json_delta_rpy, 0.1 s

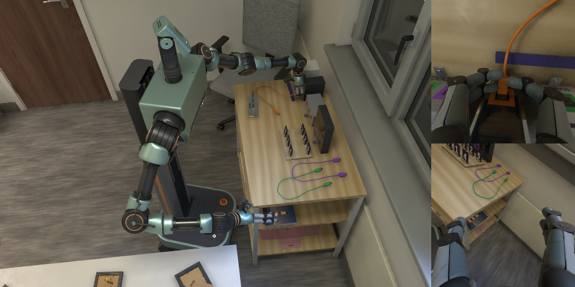R 442 -249 144, 61 62 -49, 79 -47 39, 126, tips 0 -75 146, 12 74 147, -12 74 147. L 505 605 35, 9 -4 -100, -32 95 -7, 7, tips 0 14 130, 12 -7 132, -12 -13 131. Base. Camera 546 -1024 1558, -21 60 -77, 97 25 -8

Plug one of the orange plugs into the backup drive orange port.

{"left": {"position": {"x": 0.0, "y": 0.5, "z": 0.5}, "grip": 0.00, "thumb": {"thumb_x": 0.0, "thumb_y": -1.6, "thumb_z": -1.5}, "index": {"index_x": 0.0, "index_y": 1.4, "index_z": -1.0}, "middle": {"middle_x": 0.0, "middle_y": 1.5, "middle_z": -1.1}}}
